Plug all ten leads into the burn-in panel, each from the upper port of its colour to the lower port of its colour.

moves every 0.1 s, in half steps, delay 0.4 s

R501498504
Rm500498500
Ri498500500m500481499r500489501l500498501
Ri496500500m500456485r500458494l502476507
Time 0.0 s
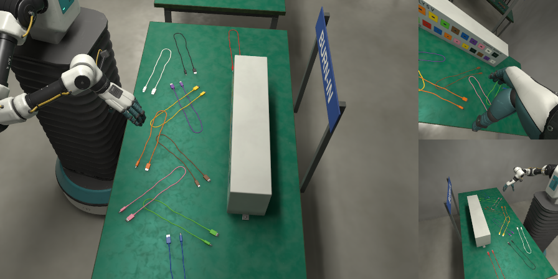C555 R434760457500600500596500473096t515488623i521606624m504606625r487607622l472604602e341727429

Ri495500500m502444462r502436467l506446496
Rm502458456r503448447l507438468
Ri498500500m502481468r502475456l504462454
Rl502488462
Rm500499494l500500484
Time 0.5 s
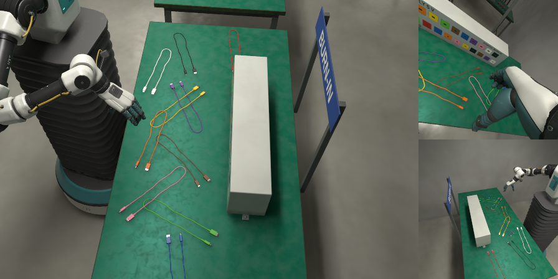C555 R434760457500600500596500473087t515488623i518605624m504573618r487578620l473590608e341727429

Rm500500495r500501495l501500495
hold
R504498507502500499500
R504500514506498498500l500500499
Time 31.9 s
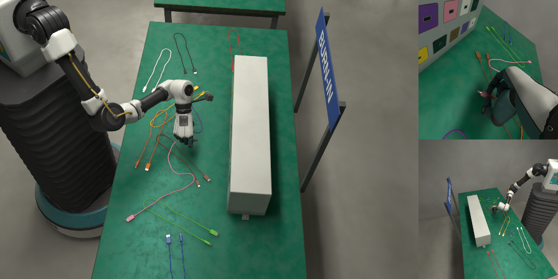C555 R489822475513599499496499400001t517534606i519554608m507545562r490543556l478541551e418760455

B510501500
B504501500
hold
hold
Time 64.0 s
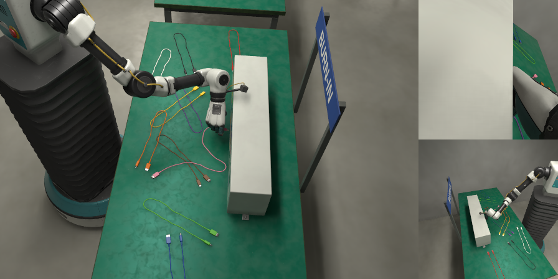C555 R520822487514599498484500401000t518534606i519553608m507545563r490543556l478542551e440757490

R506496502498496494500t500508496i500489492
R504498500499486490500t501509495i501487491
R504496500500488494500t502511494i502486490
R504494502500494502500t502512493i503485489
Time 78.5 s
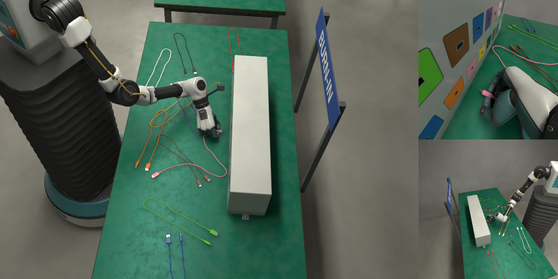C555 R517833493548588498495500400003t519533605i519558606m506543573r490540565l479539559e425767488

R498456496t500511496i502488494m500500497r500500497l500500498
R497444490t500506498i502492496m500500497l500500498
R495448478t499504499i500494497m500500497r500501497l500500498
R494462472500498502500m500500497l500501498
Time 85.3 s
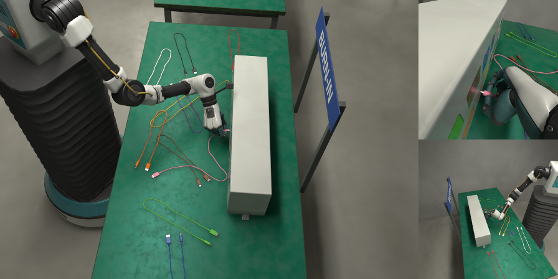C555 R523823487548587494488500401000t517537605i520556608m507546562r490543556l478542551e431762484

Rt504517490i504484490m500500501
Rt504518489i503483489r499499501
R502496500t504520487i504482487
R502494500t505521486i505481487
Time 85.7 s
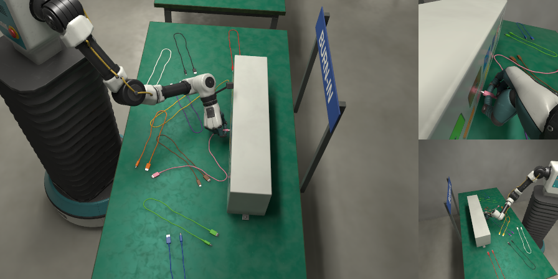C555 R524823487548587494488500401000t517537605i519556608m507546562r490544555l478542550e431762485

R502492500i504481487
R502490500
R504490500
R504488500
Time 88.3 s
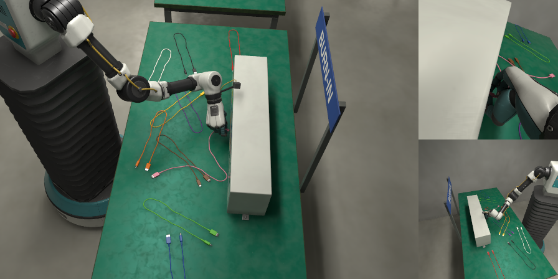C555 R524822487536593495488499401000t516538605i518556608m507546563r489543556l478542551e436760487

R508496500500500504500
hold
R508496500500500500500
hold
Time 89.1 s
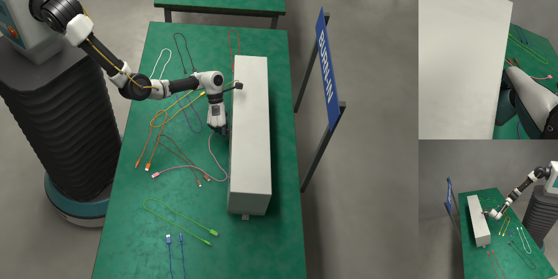C555 R524822487532595495488499401000t515538605i519556608m507546563r489543556l478542551e437759489

R510496503500508498500
R510498503499504486500
R510498501497496480500
R510496499499490486500
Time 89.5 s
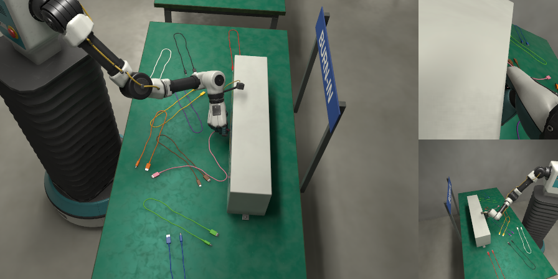C555 R524822487530595495488499401000t515538605i519556608m507546563r489543556l478542551e438759490

R510494499500486498500
R508492498499492510500
R508492500499500516500
R508492502500504508500
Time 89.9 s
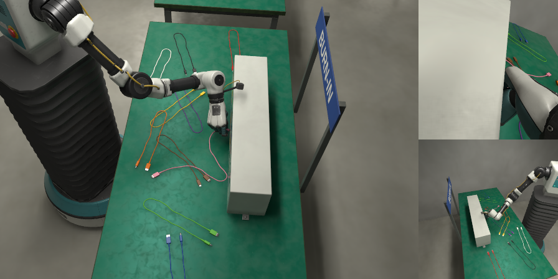C555 R525822487534594494486499401000t515538605i519556608m507546563r489543556l478542551e437760490

R508494502500504496500
hold
hold
Rt508525480i506477482
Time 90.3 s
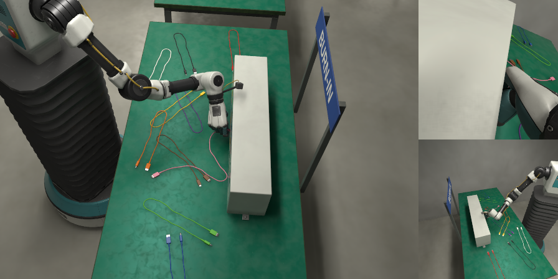C555 R525822487533594496491499400000t515538605i519556608m507546563r489543556l478542551e438759489

hold
hold
R500496500
R496496500
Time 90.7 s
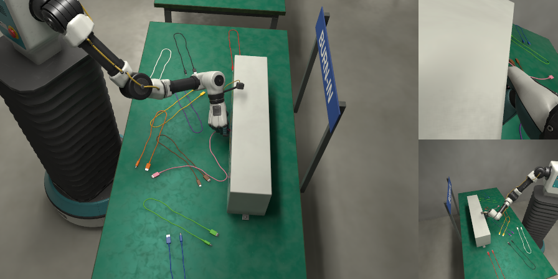C555 R525822487532595495488499401000t515538605i519556608m507546563r489543556l478542551e438759489

R494496502
R492496502
Rt506524481i505478484
Rt505520485i504481488m500500499r500501499l500500499
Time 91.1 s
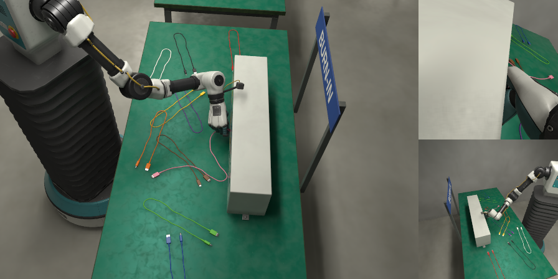C555 R525822487533594496489499401000t516538605i519556608m507546563r489543556l478542551e438759489

Rt504517488i503484491
R494496500t505520486i504482489
Rt504522484i504480486
Rt505525480i505477482m500500501l500500501
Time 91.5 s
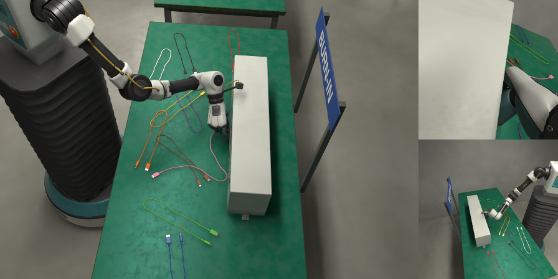C555 R525822487533594496489499401000t518538605i519556608m507546563r489543556l478542551e437760488

R498498502
Rt503514491i503487492
Rt500499500i500499500m500500499l500500499
Rt500498500i500502500m500500499
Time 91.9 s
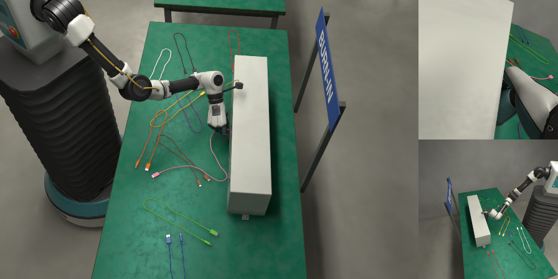C555 R525822487533594496489499401000t518537605i519556608m507546562r490544555l478542550e437760488

Rt500496501i500504500
Rt500492500i499509499m500499503r500498502l501499502
Rt500490501i499509499m500498507r500499503l501499503
Rt499495501i499506500m500499508r500498507l501498506
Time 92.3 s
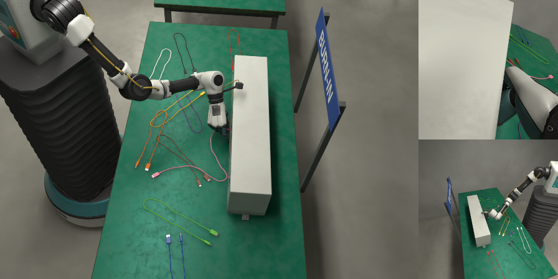C555 R525822487533594495489499401000t518537605i518556608m507546563r490544555l477542550e437760489

Ri500501500m500499507r500499504l501499504
R496488500t500502500m500500506r500498506l501499505
R492476502t500501500i500499500r500499505l501499504
R482468501500500504500r500499503l501499504
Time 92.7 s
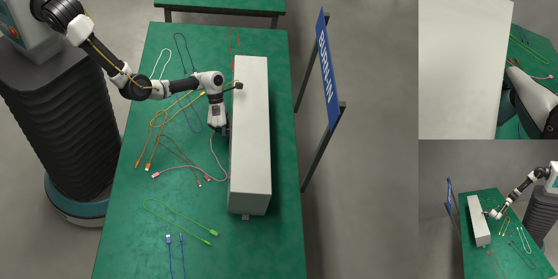C555 R524822487532594496489499401011t518529606i518565607m507544565r490542557l478541551e437760489

R468468502501498510500r500500502
R454470501503494516500
R442468502503492522500
R444472505503492522500
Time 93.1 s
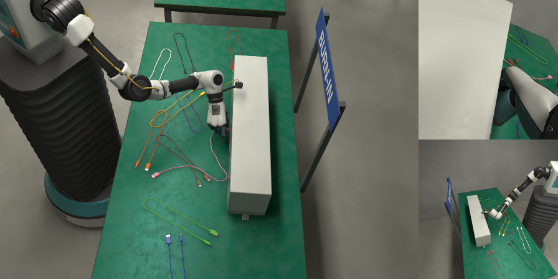C555 R524821487533594495489499401012t518528607i518566608m507544573r490540564l478539557e437759487

R454476505503494518500
R472484502501496512500
R488492501
hold
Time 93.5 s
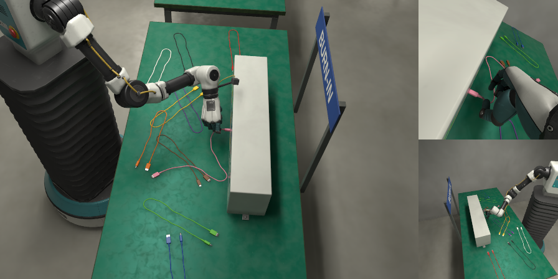C555 R517816487525597497491499400012t518528607i517566608m507544574r490540566l479539560e435757477

hold
hold
R495500514500490500500t500499500i500501500
R490502527500480500500t500498500i500502500
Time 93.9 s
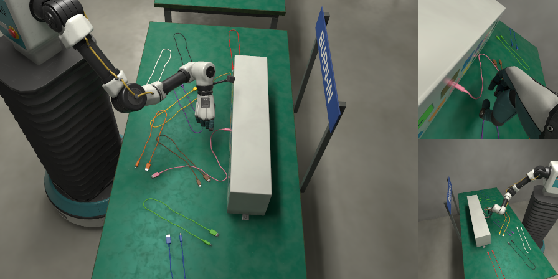C555 R509812488515599499495500400012t518528607i517566608m507544574r490540566l479539560e434755471

R487506543500468500500
R487508551500462500500t500498500i500502500
R485510553500460500500
R485510553500460500500
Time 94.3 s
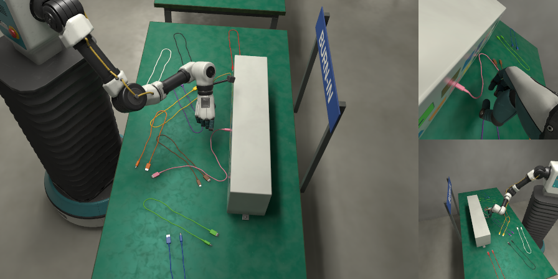C555 R509813489514599499497500400012t518528607i517566608m507544574r490540566l479539560e434756472

R485510553502460500500
R487510555502458500500
R487508555500458500500
R487510555500458500500
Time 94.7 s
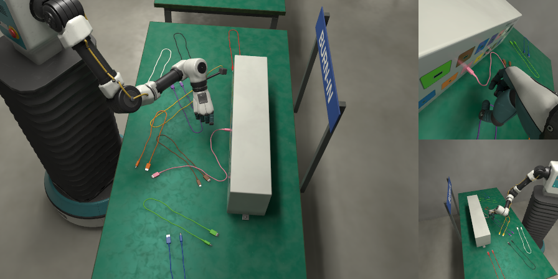C555 R506814497514599502518500402015t518526607i517568608m507544574r490540566l479539560e428760474

R485510553500460498500
R485510555502460498500
R487508555502460500500
R487510555500458500500
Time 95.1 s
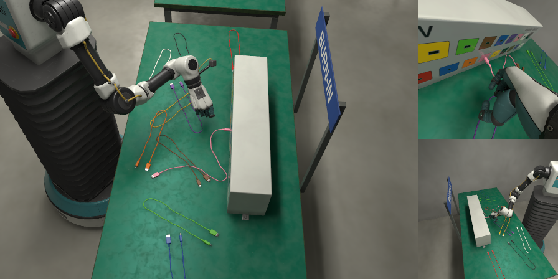C555 R504817508512599507546500411016t518526607i517568608m507544574r490540566l479539560e422765477

R487510553500458500500
R487510553500460500500
R487510553502460500500
R487508553502460500500
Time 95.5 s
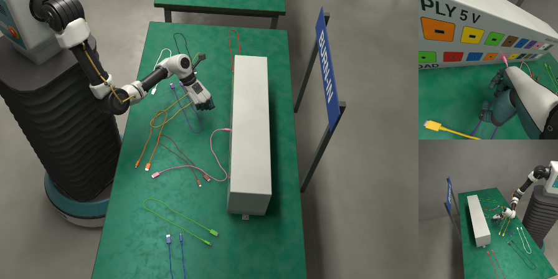C555 R501819520510599510572500430016t518526607i517569608m507544574r490540566l479539560e416768480

R487506543500468500500
R490504533500476498500
R495502518
R498500506502496500500
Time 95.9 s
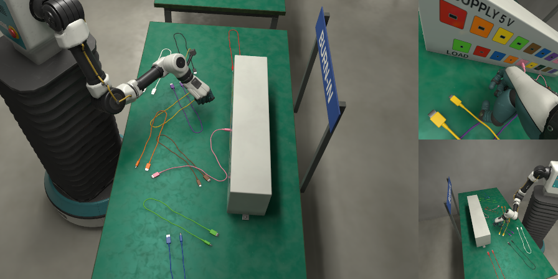C555 R498822531506599512589500454016t518526607i517569608m507544574r490540566l479539560e412771483

hold
R500496500500500500500
hold
R501506510
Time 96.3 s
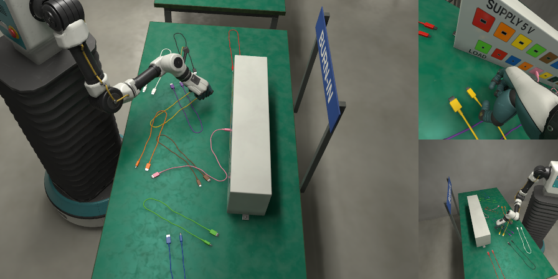C555 R496823538505599513595500470016t518526607i517569608m507544574r490540566l479539560e410772485

R505522524
R506532532
R504534530
R503530520
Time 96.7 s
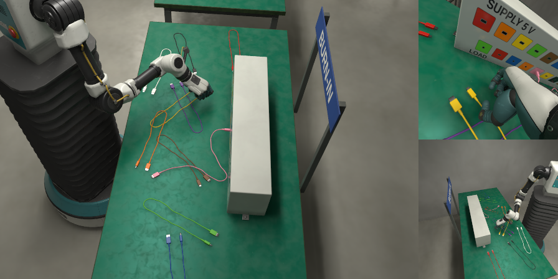C555 R496823538504599514596500470016t518526607i517569608m507544574r490540566l479539560e410772485

R500528508
R498520500
hold
hold
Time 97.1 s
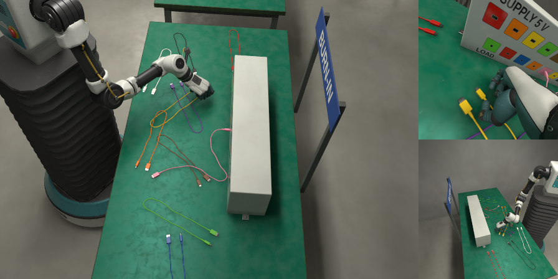C555 R497828542504599514596500470016t518526607i517569608m507544574r490540566l479539560e409774492

R498506500t499499500
Rt499499501i499500501
Rt500504501i500496501
hold
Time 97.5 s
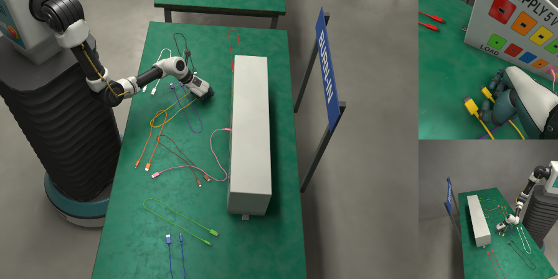C555 R498833544505599514596500470015t518526606i518568607m507544574r490540566l479539560e409774494

Ri500495500
Rt500504500i501495500
Ri501495500
Ri501495500
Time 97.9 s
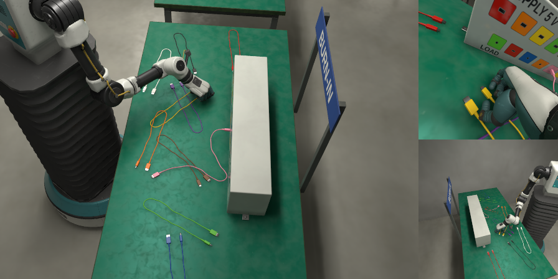C555 R498833544505599514596500470016t517525606i517568607m507544574r490540566l479539560e409774494

Rt499497500i500496500
Ri500496501
Ri500496501
Rt500498501i500496501
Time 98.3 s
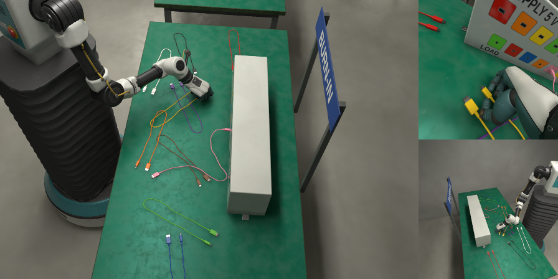C555 R498833544504599514596500470009t518529606i518562607m507544574r490540566l479539560e409774494

Ri500496501
Ri501496501
Ri500500501
Rt500508498i501494496m500500499r500500499l500501499
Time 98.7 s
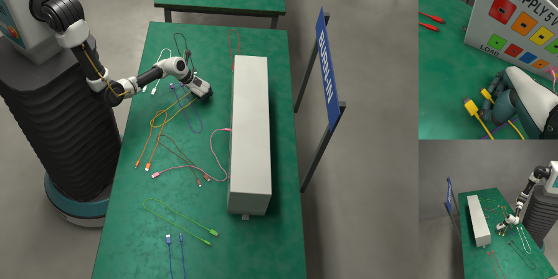C555 R498833544505599514596500470008t517527605i519557607m507544574r490540566l479539560e410774494

Rt501516494i502488491m500500497r500500497l501500497
Rt502520491i504484488
R498502498m500500497r500500497l501500497
R500492498t502518490i504480486m500500497r500500497l501500497
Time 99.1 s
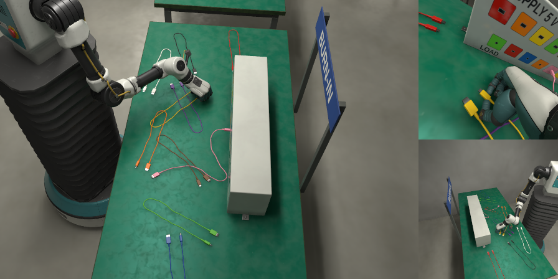C555 R498833544505599514595499470007t517527606i519554608m507544574r490540566l479539560e410774494

R500476496m500500497
R500456492498504500500i505479485m500500497r500500497l500500498
R497442480498510500500t501514491i504482488m500500497r500501497l500500498
R496444460500522500500t500509494i503486491m500500497l500500498
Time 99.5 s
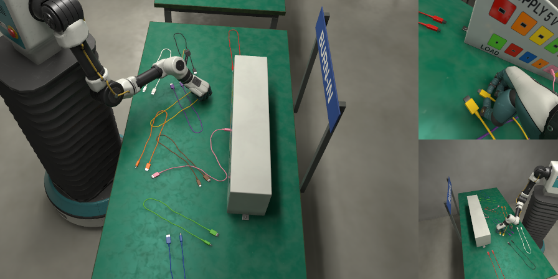C555 R497833544504599514596500470003t517532606i519555608m507544571r490540563l479539557e409774494

R498452442500532500500t500506495i503488493m500500497r500501497l500501498
R498462432500538500500t500508494i503486491m500500497
R498468432498538500500t500511492i504484489m500501498r500501498
R498476432498538500500t500510493i504485490m500501498l500501499
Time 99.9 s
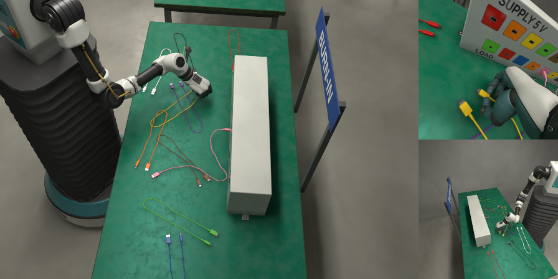C555 R498828543504599513595500468002t518533607i519555609m507544568r490540560l479539554e410773491

R498480432498538500500i504484489r500501499
R500484432500538500500i504485490r500501499l500501499
R498486432500538502500t499506495i502488492l500501499
R498488430498540502500r499501499l500501500
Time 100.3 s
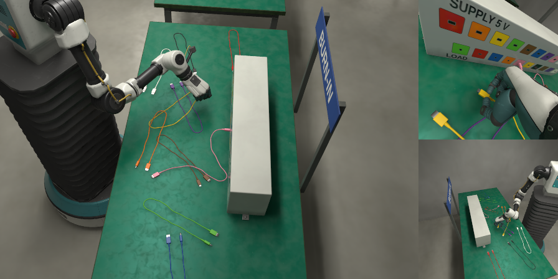C555 R498818529508599512584500446002t518533607i518555609m507544563r490541557l479540552e413770482

R498492432498538500500i502488492
R500494432498538500500
R500496432498538500500
R500498434498538502500
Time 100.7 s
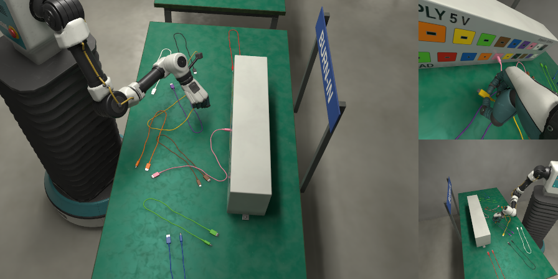C555 R498815515510599510566500425003t518533607i519555609m507545562r490542556l478541551e417766473

R498502434500538502500t501505495
R498506432500538500500
R498512432500538500500
R498518432498538500500
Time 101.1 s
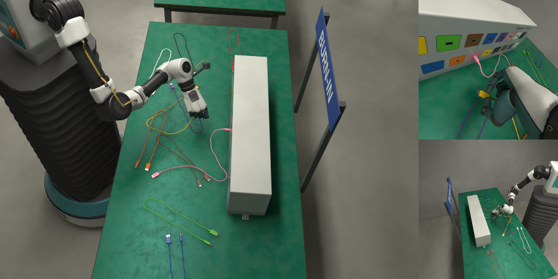C555 R498815500512599506544500410002t517533607i520555609m507545562r489543555l478542551e422759465

R500522436498536500500
R499520448500530500500
R498514464500522502500
R499504482
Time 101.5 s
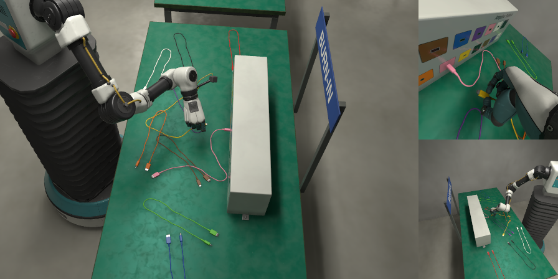C555 R498817486513599503518500402002t517533607i520555609m507545562r489543555l478542551e427751458

R498500496500504500500
hold
hold
R500496502
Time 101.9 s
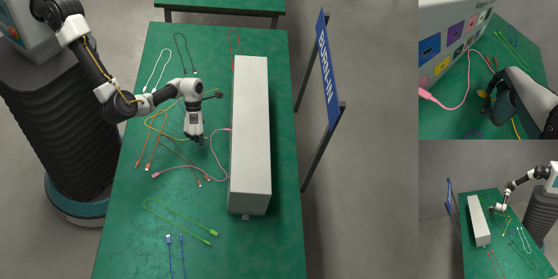C555 R498821474513599500497500400002t518533607i520555609m507545562r489543555l478542551e429748456

R500496502
R502496502t501506495
R520498501
R544498499498502500500
R568498496498504500500
